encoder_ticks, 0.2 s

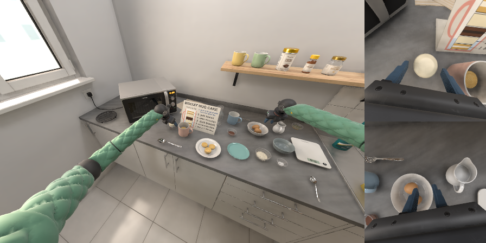R joints 62 69 -70 83 -111 61 29, 865 -684 1010, 40 -9 -91, -22 -97 0, 34. L joints 47 25 -49 89 -135 75 9, 922 64 963, 41 -28 -87, -57 -82 0, 82. Torso joints 821. Base. Head -1 38. Camera 152 -7 1592, 78 -2 -62, -2 -100 0
2756,2829,1257,2988,783,2745,2382,34,2585,2333,1492,3060,510,2897,2155,82,821,0,0,2048,2033,2480

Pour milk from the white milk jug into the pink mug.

2729,2887,1262,3051,724,2706,2502,31,2583,2318,1483,3023,501,2870,2143,82,821,0,0,2048,2035,2479
